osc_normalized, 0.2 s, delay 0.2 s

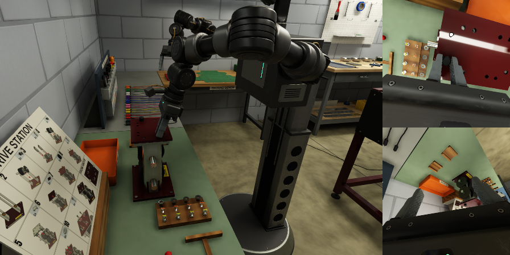R 454 -334 1123, 25 40 -88, -85 53 0, 100. L 582 224 1023, 35 -1 -94, -1 -100 0, 17. Camera 667 950 1394, -24 -87 -43, -97 24 4

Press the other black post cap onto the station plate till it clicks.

[0.000, 0.000, 0.000, 0.000, 0.000, 0.000, -0.81, 0.000, 0.000, 0.000, 0.000, 0.000, 0.000, 0.87]
